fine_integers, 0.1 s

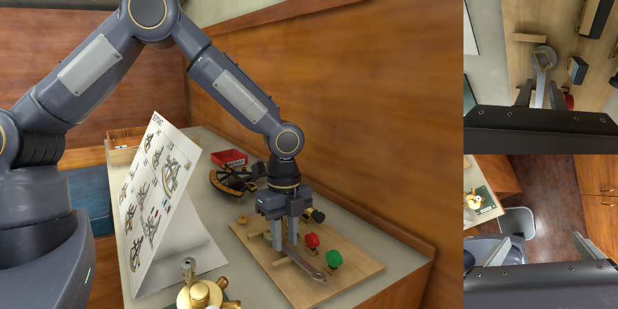R 300 -353 395, 0 0 -100, 0 -100 0, 110. L 551 101 39, 2 -12 -99, 97 26 -1, 29. Base. Camera 365 -324 406, 17 92 -34, 98 -19 -3
29991,-35349,39457,-31407,-7,20,11000,55117,10145,3913,18582,24243,-1270,2925,0,0,0

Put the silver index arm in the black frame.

29985,-35355,39455,-31418,-6,9,11000,55110,10079,3242,18578,24234,-1263,2925,-12,17,0
